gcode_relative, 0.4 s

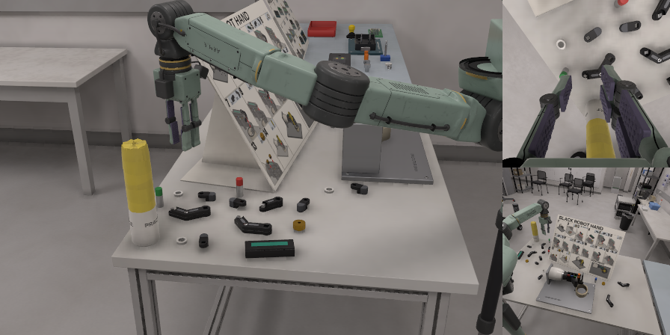R 842 51 167, -1 0 -100, -88 48 1, 36. Base. Camera 503 1105 609, 16 -89 -43, -99 -17 -2

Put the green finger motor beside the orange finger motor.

G91 G1 X49.7 Y9.9 Z-41.4 A-0.4 B0.1 C-0.9 S36.0
